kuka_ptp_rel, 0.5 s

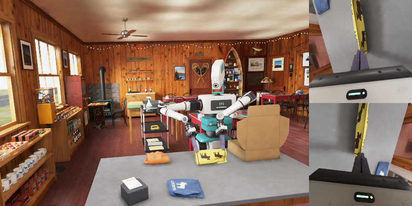R joints 76 85 -89 122 -113 50 -48, 476 -351 95, 52 14 -84, 85 0 53, 2. L joints 108 -12 -119 92 -109 57 23, 474 -138 94, 52 -14 -84, -85 0 -53, 2. Torso joints 356. Base. Camera 1912 -830 672, -98 12 -13, 12 99 -4

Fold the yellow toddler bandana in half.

R: PTP_REL {A1 -3.73, A2 3.20, A3 -2.93, A4 3.15, A5 -4.61, A6 -4.31, A7 2.52}
R: GRIP(5.1)
L: PTP_REL {A1 -5.33, A2 -0.67, A3 0.67, A4 2.71, A5 -5.63, A6 3.74, A7 4.91}
L: GRIP(0.0)
